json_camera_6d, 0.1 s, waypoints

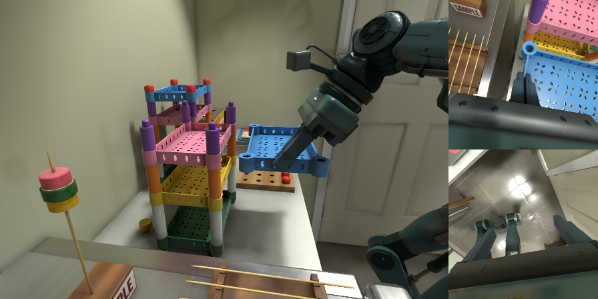R 499 -202 900, 2 93 36, 48 -33 82, 110. L 95 18 384, -55 74 39, 18 -36 92, 2. Base. Camera 379, -2 -93 -36
{"right": {"position": [0.499, -0.202, 0.900], "rotation": [-0.878, -0.158, 0.451, 0.477, -0.326, 0.816], "gripper": 0.110}, "left": {"position": [0.095, 0.018, 0.384], "rotation": [-0.815, -0.576, -0.064, 0.179, -0.356, 0.917], "gripper": 0.002}, "base": [0.000, 0.000, 0.000]}

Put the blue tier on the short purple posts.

{"right": {"position": [0.499, -0.202, 0.900], "rotation": [-0.879, -0.158, 0.451, 0.477, -0.326, 0.816], "gripper": 0.110}, "left": {"position": [0.083, -0.059, 0.354], "rotation": [-0.814, -0.577, -0.069, 0.176, -0.358, 0.917], "gripper": 0.000}, "base": [0.000, 0.000, 0.000]}
